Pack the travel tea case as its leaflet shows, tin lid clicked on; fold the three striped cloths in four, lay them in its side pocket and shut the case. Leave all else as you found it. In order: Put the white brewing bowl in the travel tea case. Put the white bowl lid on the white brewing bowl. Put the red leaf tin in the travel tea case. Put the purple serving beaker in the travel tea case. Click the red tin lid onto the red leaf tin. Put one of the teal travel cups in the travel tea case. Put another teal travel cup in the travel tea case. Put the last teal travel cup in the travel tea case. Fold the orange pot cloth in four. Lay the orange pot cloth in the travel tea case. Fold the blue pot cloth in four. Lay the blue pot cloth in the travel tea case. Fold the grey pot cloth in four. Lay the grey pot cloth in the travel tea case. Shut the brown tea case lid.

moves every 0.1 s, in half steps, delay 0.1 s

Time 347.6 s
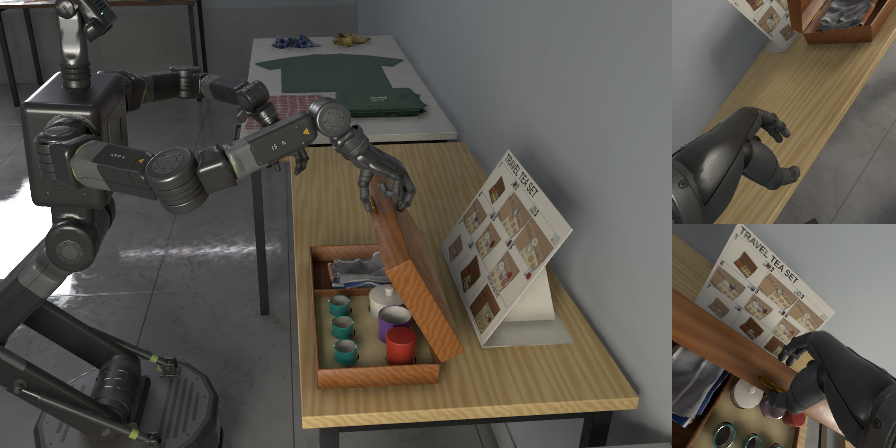C527 R521654570503600500600497507048t515516625i524579626m506578625r490540566l479539559e424630547 L462692712500600500407500537045t515483625i524423625m506423626r490460566l479461560e382647775

hold
Rt500500499
hold
hold
R490496499t500501500
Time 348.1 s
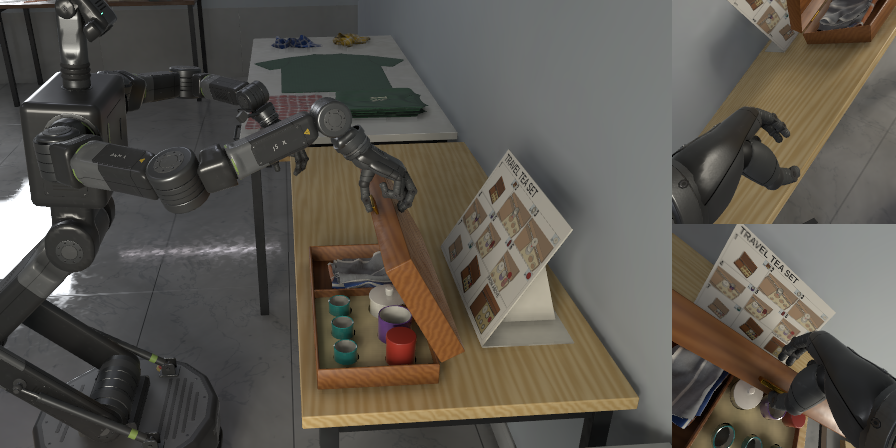C527 R521654570503600500600497506048t515515624i524579626m506578625r490540566l479539559e424630547 L462692712500600500407500537045t515483625i524423625m506423626r490460566l479461560e382647775

R484498501t500500501m500501500
R478502501500500496500
R474506498500500492500
R468510496501500488500
R466512496503500484500t500499500
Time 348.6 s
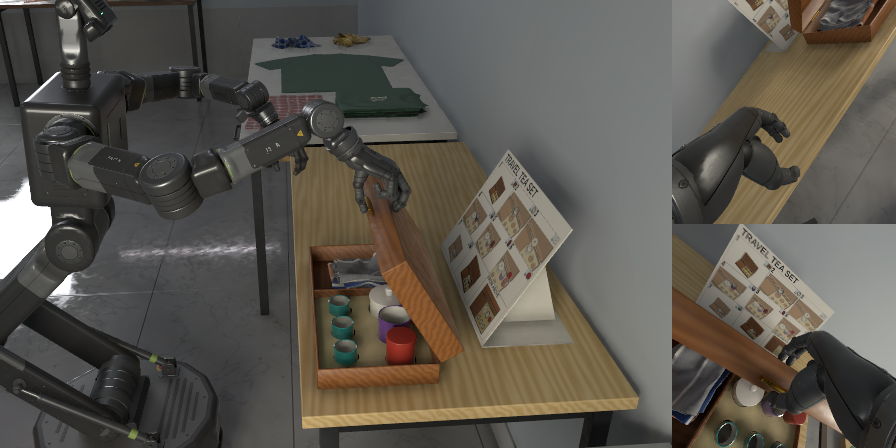C527 R517655570506600500600494506049t515515625i524579626m506579625r490540566l479539559e419633540 L462692712500600500407500537045t515483625i524423625m506423626r490460566l479461560e382647775

R464514498503500484500
R466516498501500484500
R466516500501500484500
R466518498501500484500
R466518498501500484500
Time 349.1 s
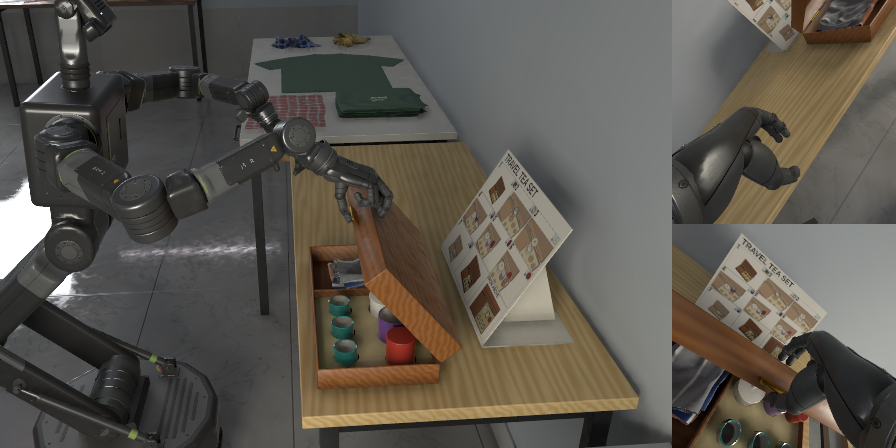C527 R510659569521598501598479506050t515514625i524579626m506579625r490540566l479539559e408638529 L462692712500600500407500537045t515483625i524423625m506423626r490460566l479461560e382647775

R466520498501500484500
R468520498501498482500
R470520498503498482500
R470522498503500484500t500501499
R470522498501500484500
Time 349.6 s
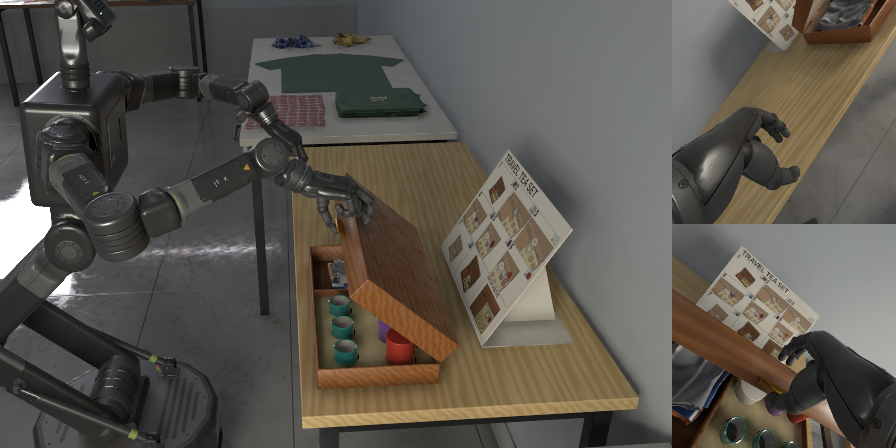C527 R503665569535594502593465506051t515514625i524579626m506579625r490540566l479539559e397642521 L462692712500600500407500537045t515483625i524423625m506423626r490460566l479461560e382647775

R472524498501500484500
R472524498501500482500t501502500
R472524500501500482500
R472524500501500484500i500501500 L498498500
R474526498501500484500
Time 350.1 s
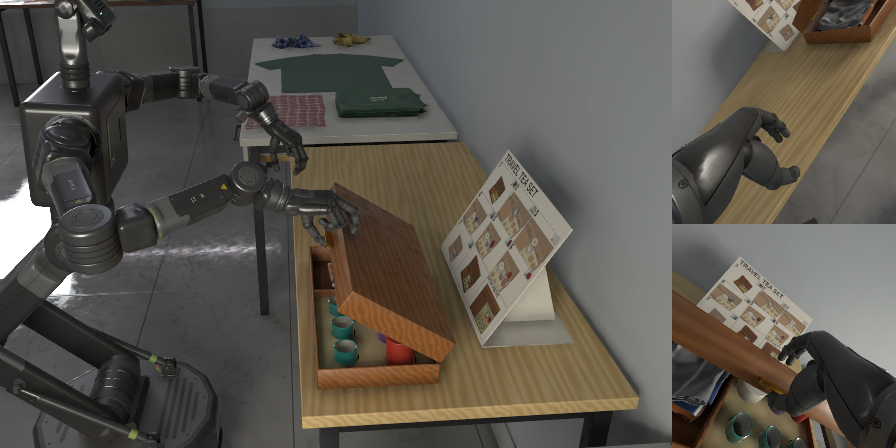C527 R496671568549587503587451506050t515514624i524579626m506579625r490540566l479539559e388645517 L462692712500600500407500537045t515483625i524423625m506423626r490460566l479461560e383647775

R476528499501500484500t500501500
R476528499501500482500
R478528501501500482500
R478530499501500482500
R480530499501500484500
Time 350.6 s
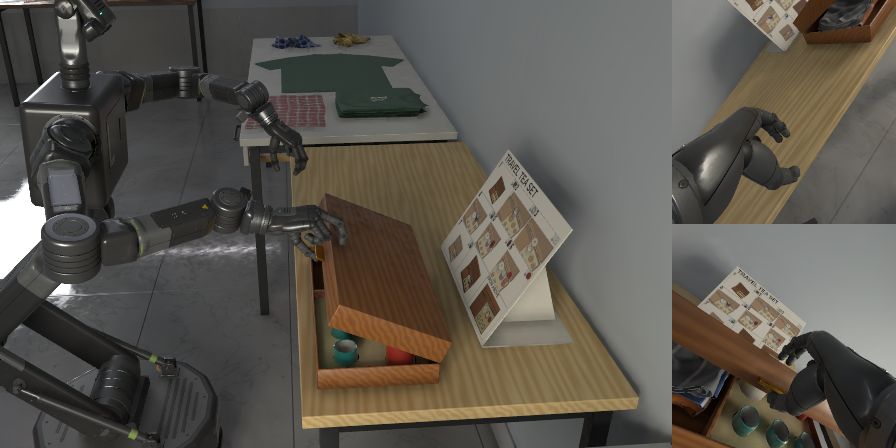C527 R491678568561579504579439505051t515514624i524580626m506579625r490540566l479539559e381649514 L462692712500600500407500537045t515483625i524423625m506423626r490460566l479461560e383647775

R482528499501500484500e484510497
R484526499501500484500e488512499
R484526499501500484500e490512499
R486526499501500486500e490518501
R488522501501500488500t499502501e492516502
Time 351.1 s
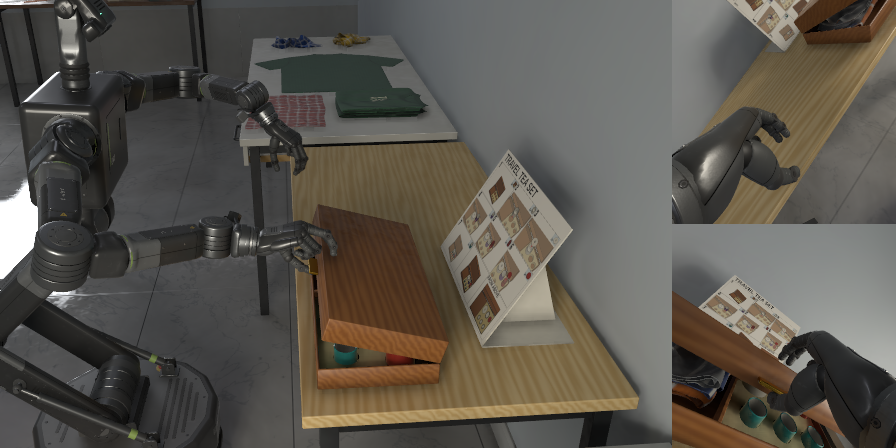C527 R487686568571570505570429504051t515514624i524580626m506579625r490540566l479539559e377652514 L462692712500600500407500537045t515483625i524423625m506423626r490460566l479461560e383647775

R490518501501500488500
R492514500501500490500
R494510500t500503500
Rt500504499
hold
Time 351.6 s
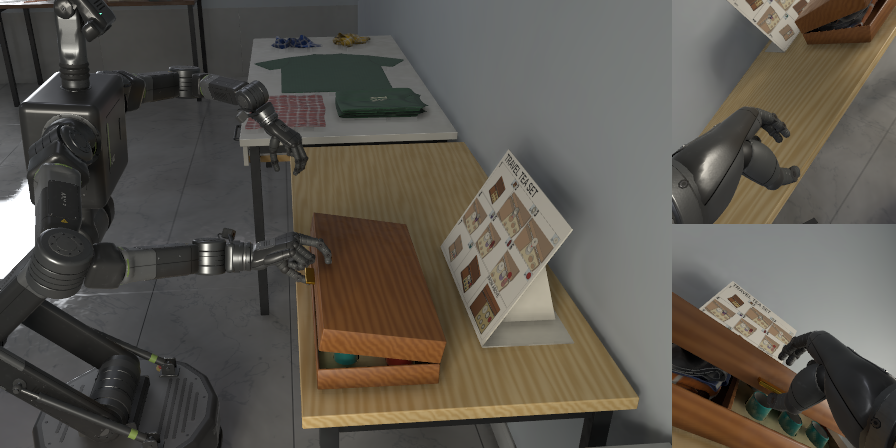C527 R486690568576565505564424504051t515513625i524580626m506579625r490540566l479539559e376655514 L462692712500600500407500537045t515483625i524423625m506423626r490460566l479461560e383647775

hold
hold
Rt500503500
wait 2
R498498502500500498500
R498502502498500496500
R498508502498500496500
R498510500500500494500
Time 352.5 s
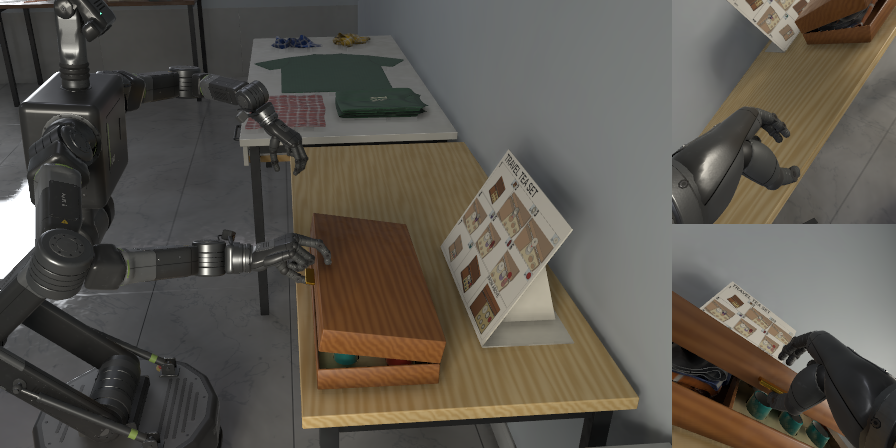C527 R486691568577563504563423504050t515514624i524580626m506579625r490540566l479539559e376656515 L462692712500600500407500537045t515483625i524423625m506423626r490460566l479461560e383647775

R496510500500500494500
R496510500500500494500t501503500
R496510500500500494500
R496510500500500494500
R494510502500500494500
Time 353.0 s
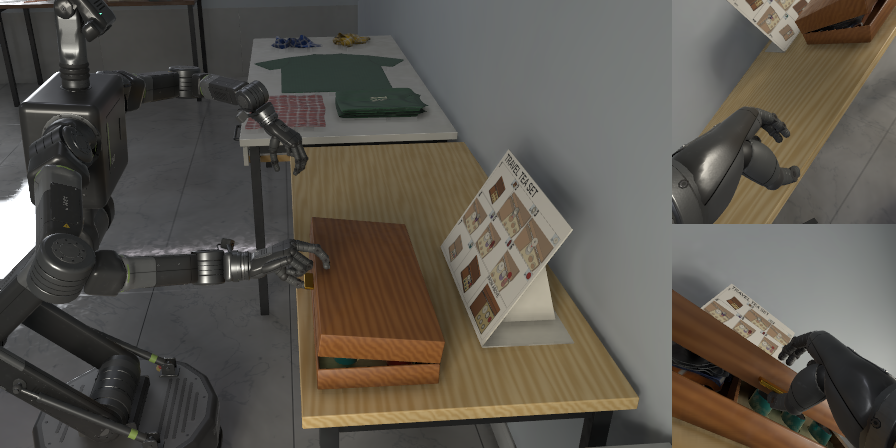C527 R485694567580559505559420504050t515514625i524580626m506579625r490540566l479539559e376658515 L462692712500600500407500537045t515483625i524423625m506423626r490460566l479461560e383647775

R496510502500500494500
R496510502500500494500t500503499
R496510500500500494500
R496508500500500494500
R496508502500500494500t500502500
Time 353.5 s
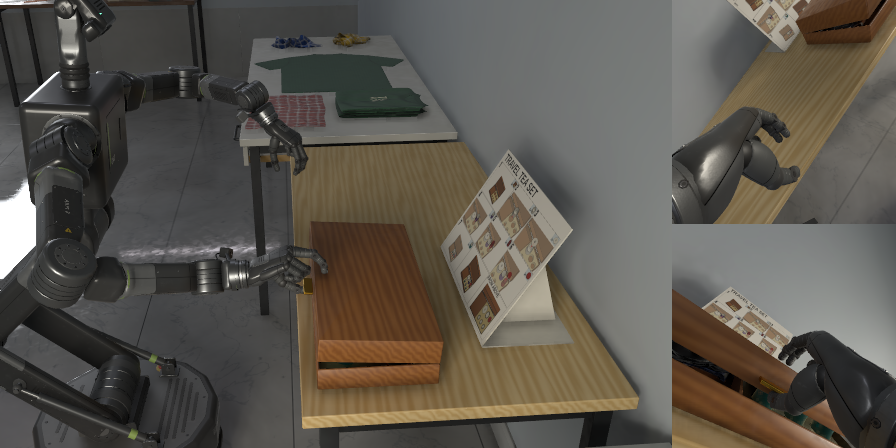C527 R484696567583555505555417504049t515515624i524580626m506579625r490540566l479539559e376661516 L462692712500600500407500537045t515483625i524423625m506423626r490460566l479461560e383647775

R496506502
R496506500500500496500t500501500
R498504500
R498504500500500496500
R498504500
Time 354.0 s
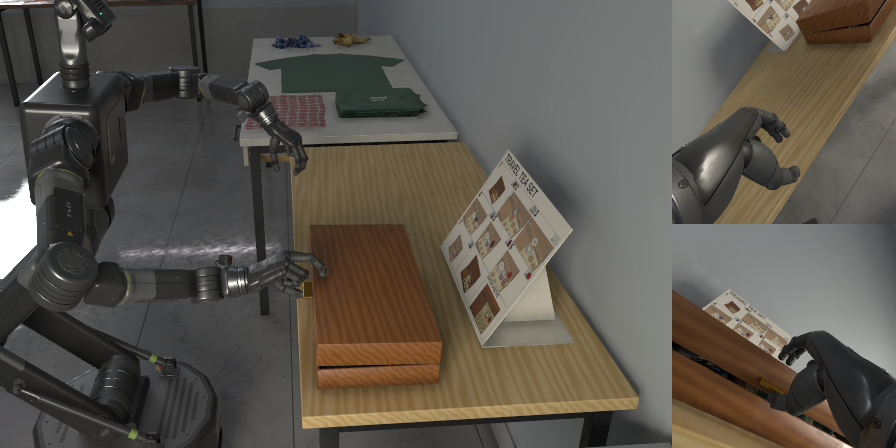C527 R484699568585552505552415504050t515514624i524580626m506579625r490540566l479539559e376663517 L462692712500600500407500537045t515483625i524423625m506423626r490460566l479461560e383647775

R496504500500500498500t501502500
R496504502500500498500
R498502502500500498500t500502501
R498502502500500498500
R498502500500500498500
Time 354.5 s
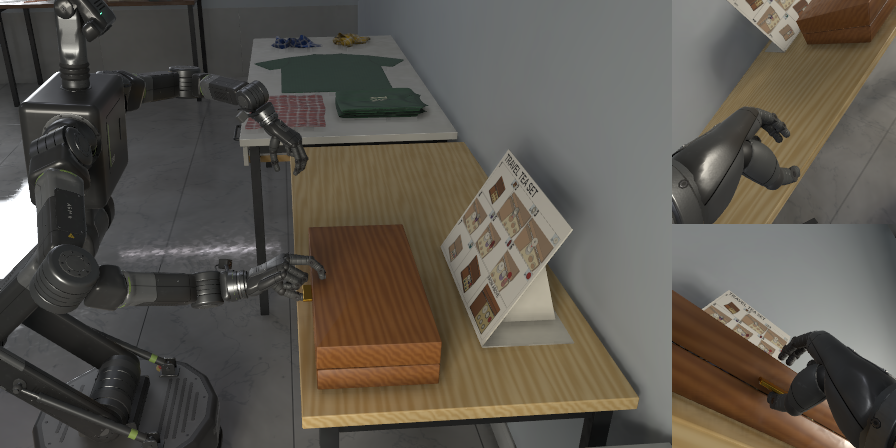C527 R484700568586550505550413503051t515513625i524580626m506579625r490540566l479539559e376665518 L462692712500600500407500537045t515483625i524423625m506423626r490460566l479461560e383647775

R498502500500500496500
R498504500
R498504500
R498502500500500498500t500501499
Rt500499499
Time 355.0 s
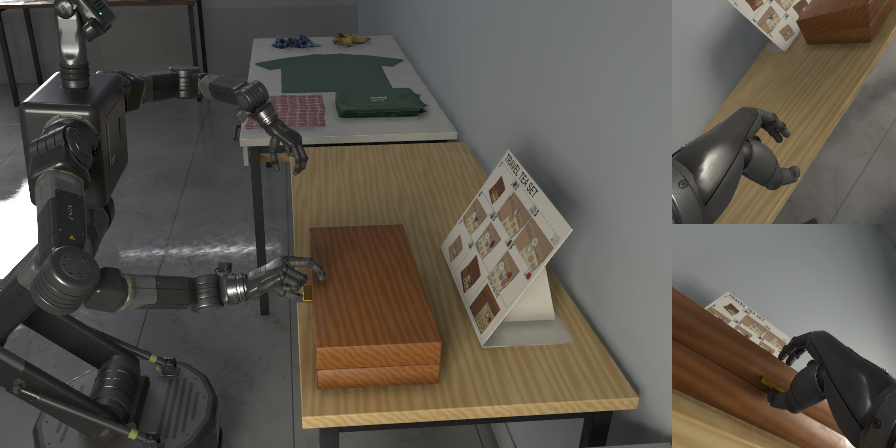C527 R483701567587548505548412503049t515516625i524580626m506579625r490540566l479539559e376666518 L462692712500600500407500537045t515483625i524423625m506423626r490460566l479461560e383647775

hold
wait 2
R500500500
R500502500
R498504500
R498504502i500499500
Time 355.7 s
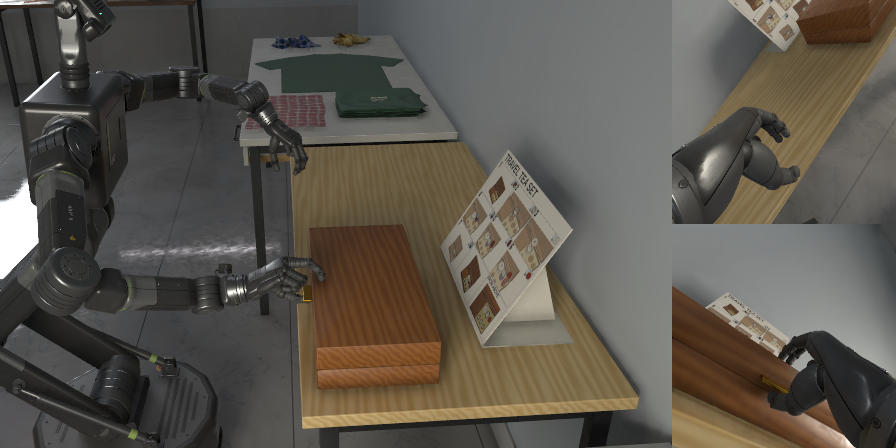C527 R483701567588547506547412503050t515515624i524580626m506580625r490540566l479539559e376666518 L462692712500600500407500537045t515483625i524423625m506423626r490460566l479461560e383647775

R500504502
R500504500
R500506500
Ri500497499m500498500
R500508500m500497500
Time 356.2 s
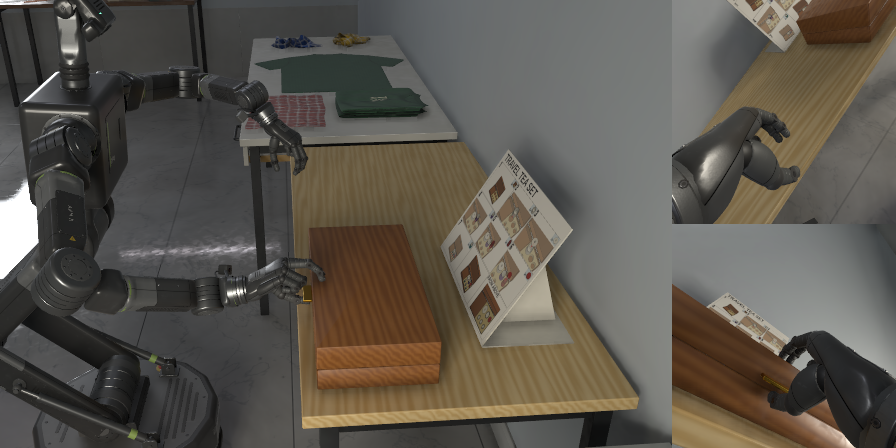C527 R483702567588547505547412503052t515515624i524581626m506581625r490540566l479539559e376667519 L462692712500600500407500537045t515483625i524423625m506423626r490460566l479461560e383647775

R500508500
Ri499495500m500496500
R500510500
Ri499494500m500495500
hold
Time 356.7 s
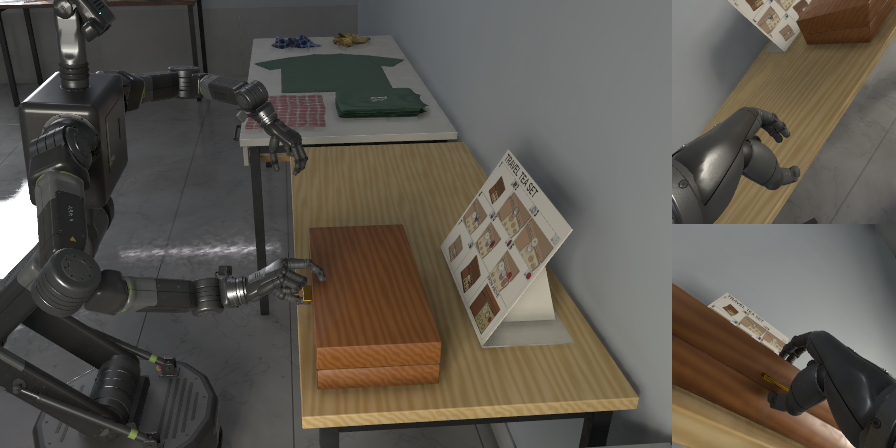C527 R483702567589546505546411503052t515515624i524581625m506582626r490540566l479539559e376667519 L462692712500600500407500537045t515483625i524423625m506423626r490460566l479461560e383647775

Ri500493500m500494500
hold
Rt500497500i500495500m499495500
R500508500m499497499
R500506500m500496499
R500504500t500496500i499499500m500500499
Rt500499500i499497500m500498500
R498502500t500494500i500503500m500504500
R498498500t500499500i500499500m500500501
Rt500494500i500505500m500506500
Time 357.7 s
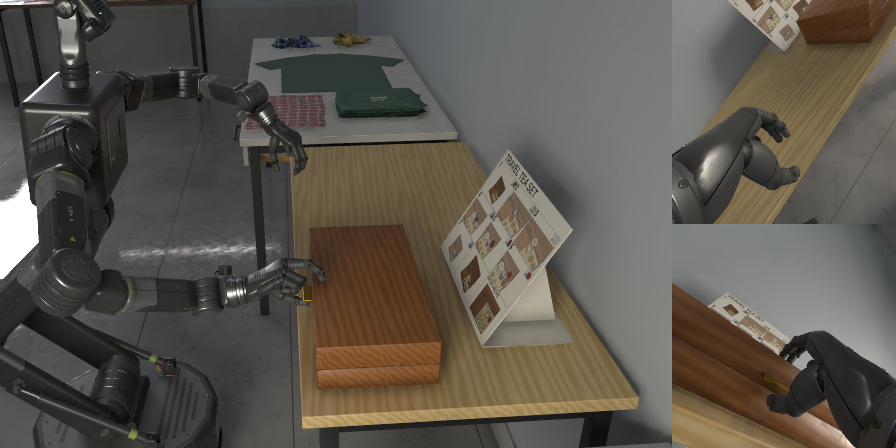C527 R483702568588547506547412503060t515509624i523584625m506584625r490540566l479539559e375667519 L462692712500600500407500537045t515483625i524423625m506423626r490460566l479461560e383647775

R500494500t500495500i500507500m500507500
Ri500508500
Ri500504500
hold
hold
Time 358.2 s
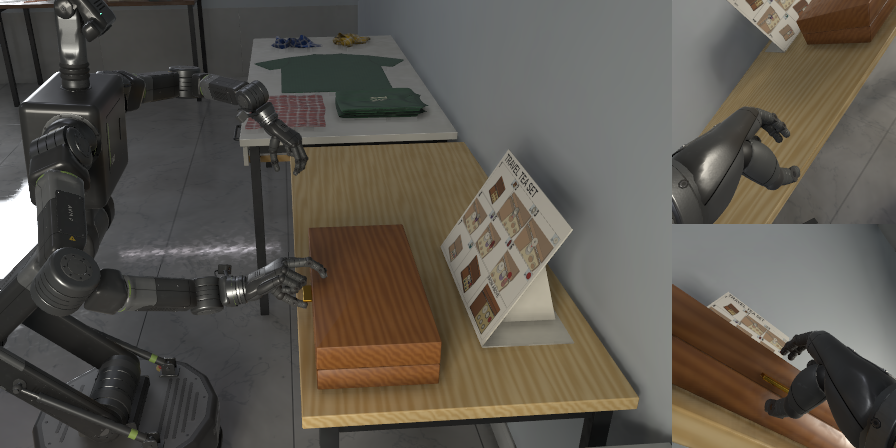C527 R483702568588548505548412503073t515503624i523591626m506591625r490540566l479539559e375666518 L462692712500600500407500537045t515483625i524423625m506423626r490460566l479461560e383647775

R492496500500500502500t500498500i500501500m500501500 L498498500t500503500i500497500m500497500
R484492499500500504500m500502500 Lt500502500i500498500m500498500
R474488496500500504500t500495500i500504500m500504500 L496496500t500507500i500493500m500493500
R466486496500500506500t500498500i500502500m500502500 L494494502t500502500i500499500m500499500
R462486496500500506500t500494500i500505500m500505500 L492492502t500506500i500494500m500494500
R462484496500500508500t500498500i500502500m500502500 Lt500502500i500499500m500498500
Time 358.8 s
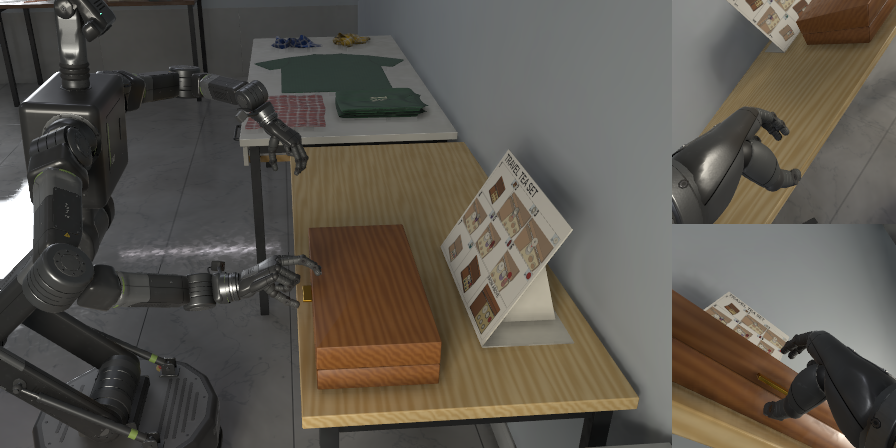C527 R478700567586551505551414503080t515499624i523594626m506594625r490540566l479539559e372661515 L462692712500600500407500537055t515488625i524418625m506418626r490460566l479461560e382646776

R464482494499500510500t500494500i500506500m500506500 L494494500t500507500i500493500m500493500
R466480494499500514500t500498500i500502500m500502500 L494494502t500502500i500498500m500498500
R466478492499500516500t500494500i500506500m500506500 L494494502t500507500i500493500m500493500
R468476492499500516500t500498500i500502500m500503500 L494494502t500503500i500497500m500497500
R472478492499500514500t500495499i500505499m500506500 Lt500508500i500492500m500492500
